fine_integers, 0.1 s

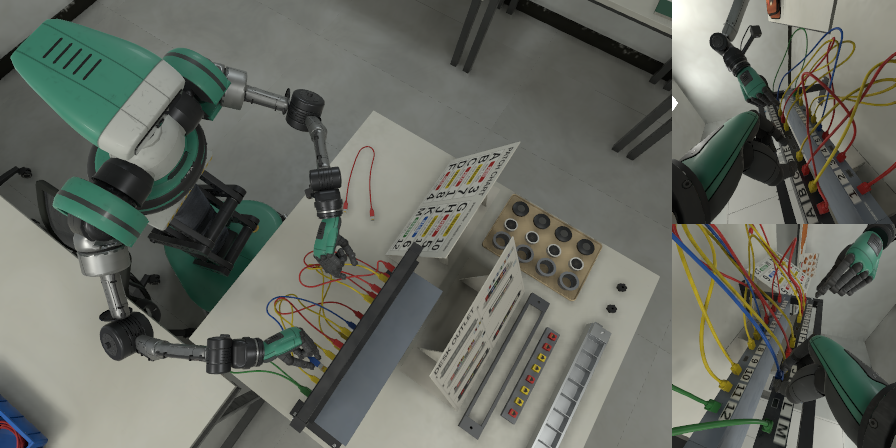R 634 -281 281, 81 -14 -57, 19 98 3, 1, tips 15 35 125, 16 58 126, 7 45 63, -10 43 56, -22 42 51. L 616 -58 318, 79 -19 -58, 24 97 1, 15, tips 15 -25 125, 15 -68 126, 7 -43 74, -10 -40 66, -21 -39 59. Base. Camera 710 -310 1310, -16 32 -93, 90 43 0
63363,-28067,28126,2293,21661,-796,126,1514,3543,12454,1569,5849,12551,665,4487,6253,-989,4291,5587,-2164,4172,5116,61645,-5799,31823,2718,21745,-1292,1524,1511,-2538,12464,1506,-6782,12601,658,-4340,7378,-991,-4015,6611,-2147,-3885,5941,0,0,0

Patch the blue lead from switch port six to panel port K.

64211,-28188,28319,2334,21662,-1077,48,1774,5542,11750,1865,3963,11768,661,4485,6239,-1020,4235,5602,-2106,4093,5135,61643,-5784,31821,2718,21743,-1291,1497,1523,-2525,12465,1494,-6807,12600,651,-4335,7380,-994,-4019,6590,-2077,-3861,5925,22,-2,3
